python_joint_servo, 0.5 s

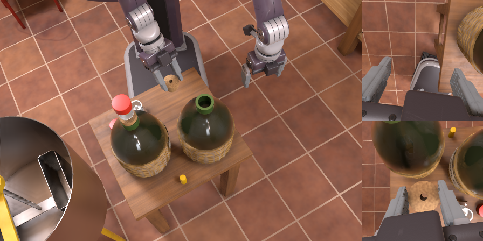R joints -28 21 30 105 2 -6 -2, 465 23 272, 44 23 -87, 46 -89 0, 47. L joints 13 41 12 88 0 39 -3, 498 293 255, 0 0 -100, 17 -99 0, 94. Torso joints 659. Base. Camera 1042 23 1219, -42 1 -91, 17 98 -7
right.servo_j([-0.483, 0.372, 0.532, 1.824, 0.038, -0.108, -0.038])
right.gripper.move(0.047)
left.servo_j([0.231, 0.715, 0.216, 1.533, -0.004, 0.680, -0.059])
left.gripper.move(0.094)
torso.move(0.659)
base.move(0.000, 0.000, 0.000)

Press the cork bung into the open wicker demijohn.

right.servo_j([-0.517, 0.439, 0.313, 1.568, -0.016, 0.306, 0.016])
right.gripper.move(0.035)
